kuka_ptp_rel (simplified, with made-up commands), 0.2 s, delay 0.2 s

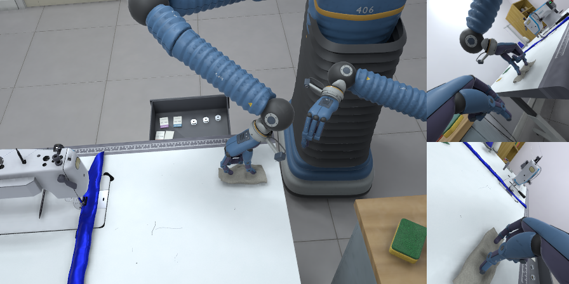R joints 119 59 -122 116 70 -100 143, 654 -423 134, 1 3 -100, 6 -100 -3, 31, tips 16 8 144, 14 74 143, 6 35 79, -9 31 70. L joints 69 15 -84 126 -2 -83 72, 555 -225 138, 47 -27 -84, -73 42 -55, 3, tips 16 -28 144, 15 -58 143, 6 -34 81, -9 -31 70. Torso joints 231. Camera 1383 -429 1148, -64 -6 -77, -3 100 -5

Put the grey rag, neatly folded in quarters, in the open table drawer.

R: GRIP(31.0)
L: PTP_REL {A1 -0.05, A2 -0.05, A3 -0.03, A4 0.03, A5 -0.07, A6 -0.09, A7 0.00}
L: GRIP(2.6)
